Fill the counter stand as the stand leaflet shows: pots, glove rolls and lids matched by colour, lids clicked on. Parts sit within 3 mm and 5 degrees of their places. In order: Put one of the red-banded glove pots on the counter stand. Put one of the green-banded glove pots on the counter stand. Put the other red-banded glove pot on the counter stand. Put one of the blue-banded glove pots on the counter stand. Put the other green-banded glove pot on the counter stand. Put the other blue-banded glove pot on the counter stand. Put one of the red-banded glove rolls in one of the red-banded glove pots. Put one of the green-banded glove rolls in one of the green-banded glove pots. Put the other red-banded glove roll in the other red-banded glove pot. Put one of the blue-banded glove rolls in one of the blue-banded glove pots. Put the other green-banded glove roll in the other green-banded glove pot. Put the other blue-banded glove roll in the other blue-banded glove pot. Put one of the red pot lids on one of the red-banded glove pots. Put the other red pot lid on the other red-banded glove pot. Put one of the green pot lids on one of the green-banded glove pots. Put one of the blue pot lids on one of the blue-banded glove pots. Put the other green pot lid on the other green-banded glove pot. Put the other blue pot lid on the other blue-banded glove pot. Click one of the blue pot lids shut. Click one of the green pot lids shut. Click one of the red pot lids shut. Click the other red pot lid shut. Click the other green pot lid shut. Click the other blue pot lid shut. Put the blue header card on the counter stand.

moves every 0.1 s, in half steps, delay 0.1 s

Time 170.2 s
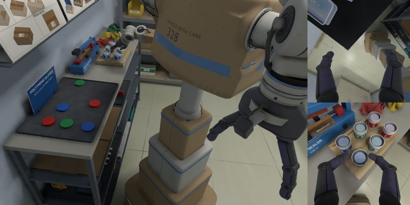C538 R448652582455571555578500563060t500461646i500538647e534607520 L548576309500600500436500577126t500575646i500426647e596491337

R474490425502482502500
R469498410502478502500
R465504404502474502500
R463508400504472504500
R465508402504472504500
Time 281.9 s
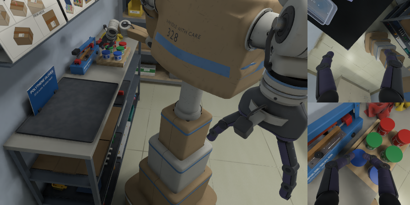C538 R429651587463576553583501556018t500482646i500517647e512610529 L548576309500600500436500577126t500575646i500426647e596491338

R492492468504478508500
R488490457505472510500
R485490449505468512500
R483490447503464514500e535496490
R483490449503464514500
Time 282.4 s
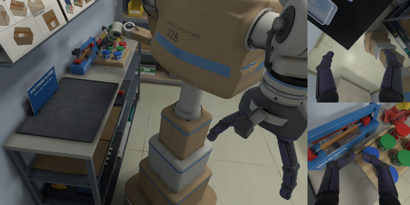C538 R424649574443570544564505576015t500484646i500516646e519610525 L548576309500600500436500577126t500575646i500426647e596491338

R485490449503464514500
R485490449501464514500
R483488451501462516500
R483488451501462516500
R484490453501464514500
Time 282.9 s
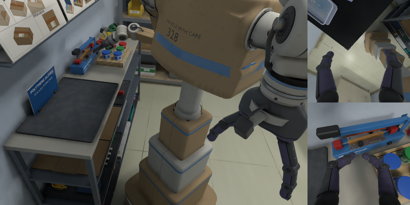C538 R419646561424561525537509592015t500484646i500516646e525609524 L548576309500600500436500577126t500575646i500426647e596491337

R483490451501462514500
R481490451501462514500
R482490453501464514500
R482490453499464514500
R482490455499464514500
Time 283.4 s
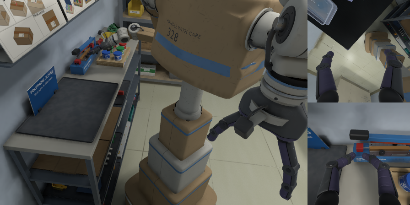C538 R413643545413549494499510600015t500484646i500516646e525607528 L548576309500600500436500577126t500575646i500426647e596491337

R482490453499462514500
R482490453499462514500
R482490455499464514500
R480488453497464514500
R480488453497464512500
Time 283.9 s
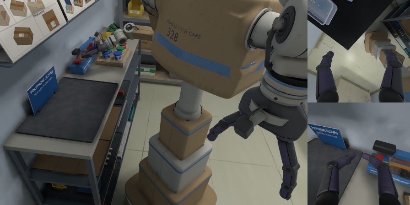C538 R408641532414538466467508594015t500484646i500516646e519605534 L548576309500600500436500577126t500575646i500426647e596491337

R480490453497464512500
R480490453497462514500
R480488453497462514500
R480488453497464512500
R482490457497468512500
